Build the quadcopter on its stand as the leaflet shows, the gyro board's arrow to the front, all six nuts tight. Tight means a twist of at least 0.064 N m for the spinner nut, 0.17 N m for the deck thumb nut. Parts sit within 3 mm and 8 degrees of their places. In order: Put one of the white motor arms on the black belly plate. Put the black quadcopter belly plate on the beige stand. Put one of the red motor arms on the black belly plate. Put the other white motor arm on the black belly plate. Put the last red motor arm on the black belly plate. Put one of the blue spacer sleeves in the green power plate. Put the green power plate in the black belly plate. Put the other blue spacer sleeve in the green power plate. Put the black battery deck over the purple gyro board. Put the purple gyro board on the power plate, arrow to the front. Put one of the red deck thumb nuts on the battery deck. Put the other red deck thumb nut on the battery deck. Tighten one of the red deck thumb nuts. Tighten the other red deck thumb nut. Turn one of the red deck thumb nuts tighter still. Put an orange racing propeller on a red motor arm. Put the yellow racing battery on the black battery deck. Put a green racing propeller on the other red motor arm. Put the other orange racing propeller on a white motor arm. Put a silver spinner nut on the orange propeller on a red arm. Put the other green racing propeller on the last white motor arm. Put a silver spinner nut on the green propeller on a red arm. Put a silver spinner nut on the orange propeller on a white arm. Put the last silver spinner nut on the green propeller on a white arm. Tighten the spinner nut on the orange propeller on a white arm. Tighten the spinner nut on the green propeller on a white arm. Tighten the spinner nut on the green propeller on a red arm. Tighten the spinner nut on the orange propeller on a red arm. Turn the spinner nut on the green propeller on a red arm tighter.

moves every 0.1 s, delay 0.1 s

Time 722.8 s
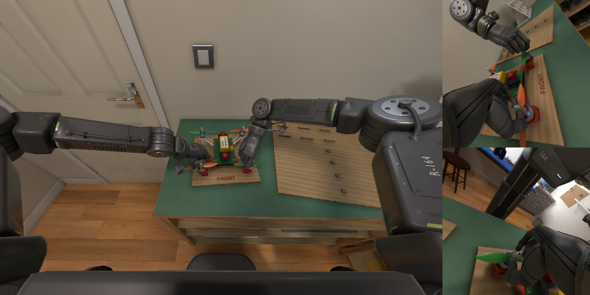C551 R527625328500600500451500413012t514522590i515556592m505536562r492534556l482533550e584555302 L479625325500600500418500443005t517473590i515449592m506462553r491464547l482465542e396550290 E500550

L500500499500500500500t498492496i502510494
L500500499500499500500t499497499i500504498
Lt500501500i500499500
L500500499500499500500t500501500
L500500499500499500500t500502500i500498500
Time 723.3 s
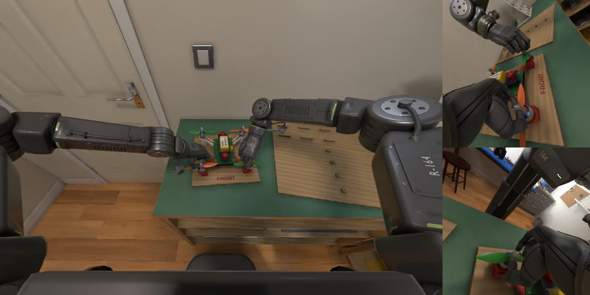C551 R527625328500600500451500413012t514522590i515556592m505536562r492534556l482533550e584555302 L479625325500600500418500442007t517474590i515448592m506462553r491464547l482465542e396550290 E500550

Lt500503500i500497500
Lt499505500i499496500
Lt499503500i499495500m500500501r500501501l500501501
Lt498501500i499497499m500501505r500500503l501502502
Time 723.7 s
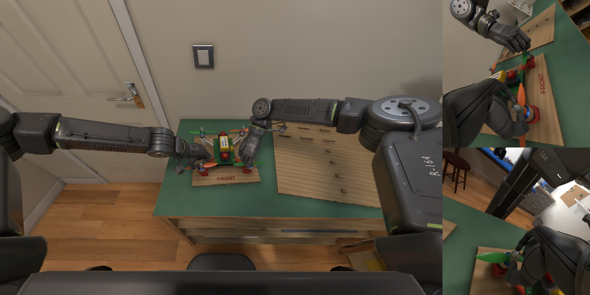C551 R527625328500600500451500413012t514522590i515556592m505536562r492534556l482533550e585555301 L479625325500600500419500442014t516479590i514443592m506462553r491464548l482466543e396550290 E500550

R500499499500503500500 Lr500502505l500501504
R500500499500518500500 Lt499499500m500500505r500501503l500501503
R500500499500531500500e520496489 Lm500500505r500502503l500501505
R501499498500529500500 Lr500501503
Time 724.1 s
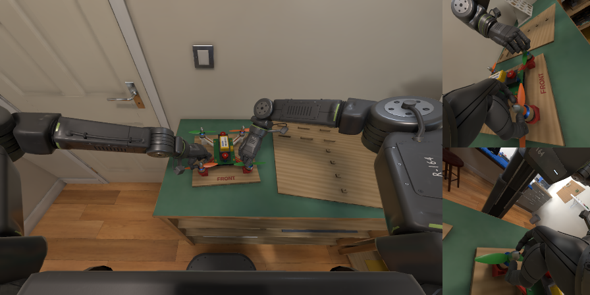C551 R527625328501600500433501426012t514522590i515556592m505536562r492534556l482533550e588555300 L479625325500600500419500442013t515478590i514443591m506463560r492466552l482467548e396550290 E500550

Lm500501503
hold
Rt501502501i500497500 Lr500500502
Rt500505501i500495500
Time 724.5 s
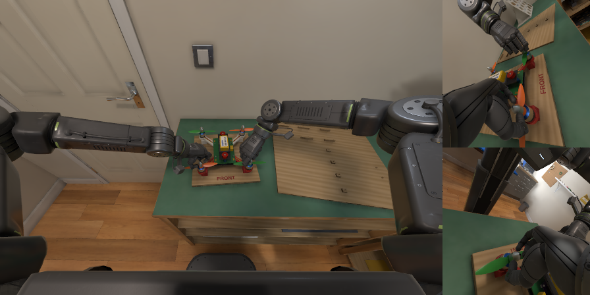C551 R527624328501600500426500433011t514523590i515556592m505536562r492534556l482533550e591553298 L479625325500600500419500442012t515478590i514443591m506464562r492466554l482468549e396550290 E500550

Ri500495500
Rt500503500i500495500
Rt500497500
Rt501502497i501495497r500500499
Rt501507496i502491495m500500498r500500497l500500498 Li500501500
